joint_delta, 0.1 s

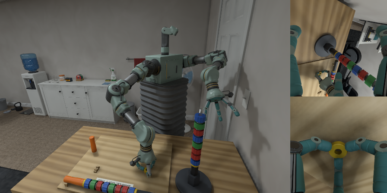R joints 54 72 -87 82 -115 67 21, 381 -533 15, 0 0 -100, -88 48 0, 28, tips 0 -23 132, 19 11 132, -19 11 132. L joints 101 -8 -108 76 87 -59 -72, 583 -202 296, 52 -36 -78, 84 2 55, 142, tips 0 82 147, 71 -41 147, -71 -41 147. Torso joints 508. Base. Camera 841 -910 671, -72 60 -35, 65 76 -4

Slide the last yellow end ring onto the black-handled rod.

R554529509551475578492485t500504498i495498497m506496497 L500501500501500500501500m500500500 B500500500
